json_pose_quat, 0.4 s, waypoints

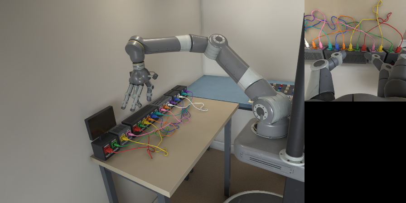R 618 191 205, 0 0 -100, -6 100 0, 55, tips 0 -40 176, 30 125 157, 0 38 178, -30 124 157. Base. Camera -143 940 653, 63 -67 -40, -76 -64 -13
{"arm": {"position": [0.618, 0.191, 0.205], "rotation": [0.000, -0.031, 1.000, 0.001], "gripper": 0.055, "thumb": [0.000, -0.040, 0.176], "index": [0.030, 0.125, 0.157], "middle": [0.000, 0.038, 0.178], "ring": [-0.030, 0.124, 0.157]}, "base": [0.000, 0.000, 0.000]}

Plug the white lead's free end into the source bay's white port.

{"arm": {"position": [0.566, 0.175, 0.230], "rotation": [-0.002, -0.030, 1.000, 0.001], "gripper": 0.059, "thumb": [0.000, -0.043, 0.176], "middle": [0.000, 0.040, 0.178]}}
